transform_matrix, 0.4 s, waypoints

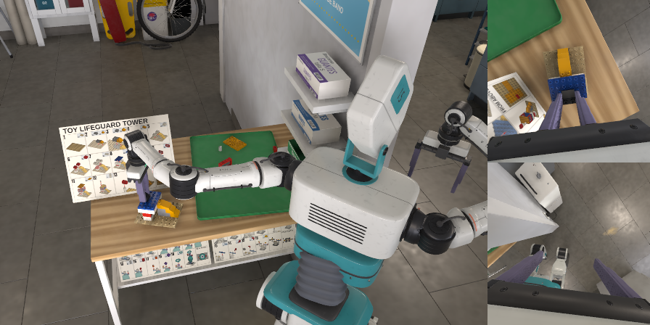R 330 -174 303, 0 0 -100, 0 -100 0, 128. L -99 728 92, 0 0 -100, -91 -42 0, 30. Base. Camera -912 -221 1246, 65 41 -64, 54 -84 2
right matrix: 1.000 0.001 0.000 0.330 0.001 -1.000 0.002 -0.174 0.000 -0.002 -1.000 0.303; gripper: 0.128
left matrix: 0.415 -0.910 0.000 -0.099 -0.910 -0.415 -0.001 0.728 0.001 0.000 -1.000 0.092; gripper: 0.030
base: 0.000 0.000 0.000

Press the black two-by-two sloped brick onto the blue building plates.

left matrix: 0.416 -0.909 0.000 -0.099 -0.909 -0.416 -0.003 0.727 0.003 0.002 -1.000 0.088; gripper: 0.000
